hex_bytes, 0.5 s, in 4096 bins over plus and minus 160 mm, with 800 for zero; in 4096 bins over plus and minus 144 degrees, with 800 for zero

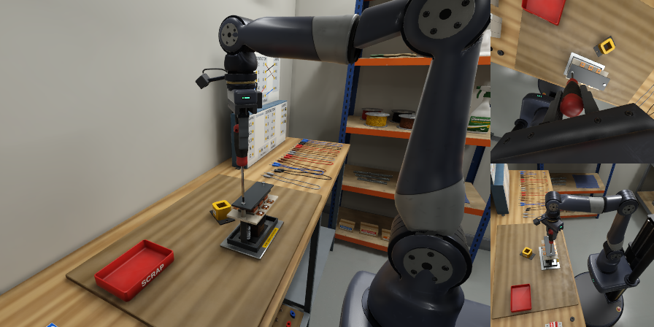R -9 168 586, 0 100 0, -20 0 98, 33. Base. Camera 489, 0 36 93, 100 1 0

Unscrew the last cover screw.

7F17E98437FC80154AFFE800800800
